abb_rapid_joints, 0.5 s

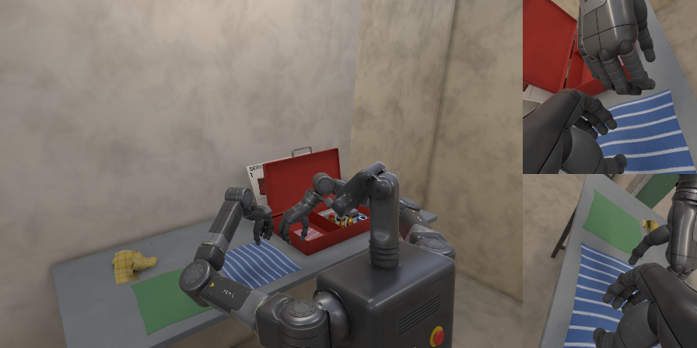R joints 93 44 -67 102 99 -74 -13, 488 -104 135, 0 -1 -100, 32 95 -1, 34, tips 15 23 124, 21 72 125, 4 72 125, -13 72 122, -28 74 109. L joints 88 18 -57 80 83 -81 -14, 556 -11 132, 0 0 -100, -33 94 0, 34, tips 15 -22 124, 21 -71 125, 4 -72 125, -13 -71 121, -28 -74 110. Torso joints 206. Base. Camera -380 598 782, 79 -51 -34, -55 -84 -1
T_ROB_R: MoveAbsJ [93.0,43.5,-67.1,101.8,98.9,-74.3,-13.1], vmax, fine, tool0;
T_ROB_R: g_MoveTo 34.0;
T_ROB_R: Set_thumb [14.9,22.6,124.1];
T_ROB_R: Set_index [20.9,71.5,125.5];
T_ROB_R: Set_middle [4.1,71.7,125.1];
T_ROB_R: Set_ring [-12.8,71.9,121.8];
T_ROB_R: Set_little [-27.9,73.8,108.8];
T_ROB_L: MoveAbsJ [87.6,17.7,-57.0,79.7,82.9,-81.0,-13.7], vmax, fine, tool0;
T_ROB_L: g_MoveTo 34.0;
T_ROB_L: Set_thumb [14.7,-22.4,124.3];
T_ROB_L: Set_index [20.8,-71.1,125.3];
T_ROB_L: Set_middle [4.0,-71.7,125.2];
T_ROB_L: Set_ring [-12.8,-71.4,121.2];
T_ROB_L: Set_little [-27.9,-73.8,109.5];
Set_torso [205.9];
Set_base [0.0,0.0,0.0];

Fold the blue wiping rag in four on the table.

T_ROB_R: MoveAbsJ [94.5,44.6,-71.3,100.6,86.9,-70.0,5.9], vmax, fine, tool0;
T_ROB_R: g_MoveTo 33.9;
T_ROB_R: Set_thumb [15.0,22.3,124.1];
T_ROB_R: Set_index [20.8,71.6,125.5];
T_ROB_R: Set_middle [4.1,71.8,125.0];
T_ROB_R: Set_ring [-12.7,72.0,121.8];
T_ROB_R: Set_little [-27.9,74.0,108.8];
T_ROB_L: MoveAbsJ [85.9,27.7,-58.2,87.6,74.3,-78.4,4.6], vmax, fine, tool0;
T_ROB_L: g_MoveTo 33.7;
T_ROB_L: Set_thumb [14.8,-22.3,124.3];
T_ROB_L: Set_index [20.8,-71.2,125.3];
T_ROB_L: Set_middle [4.0,-71.8,125.2];
T_ROB_L: Set_ring [-12.7,-71.5,121.2];
T_ROB_L: Set_little [-27.8,-74.0,109.5];
Set_base [0.0,-0.1,0.0];
